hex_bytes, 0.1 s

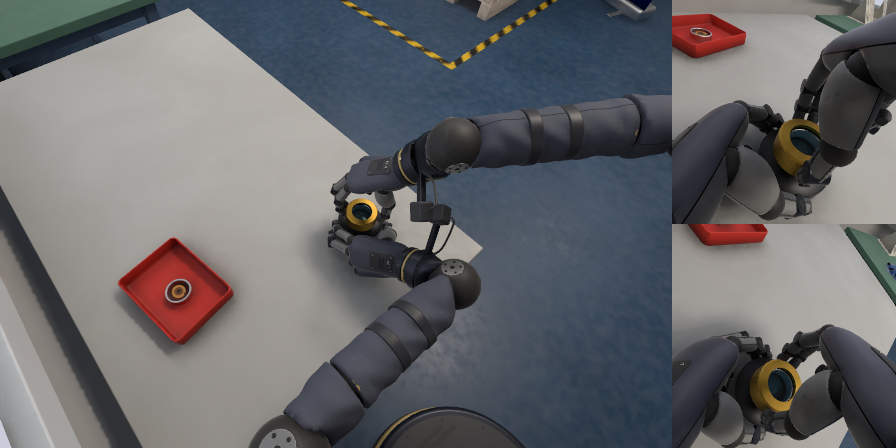R 64 547 352, 0 100 0, -95 0 30, 55, tips 15 13 124, 24 83 126, 6 83 125, -10 40 65, -21 39 60. L 64 586 342, -8 59 80, 99 0 10, 78, tips 15 -1 124, 24 -95 125, 6 -94 125, -10 -43 56, -22 -42 51. Camera 1458, 2 86 51, 100 -3 0

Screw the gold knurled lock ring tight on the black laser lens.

8007FC8048007FC9B29DA80A8277F27FE7EF7FA7FF7EC7F780080080080080080080080080080080080057D800800800800800800800800800800800800800800800
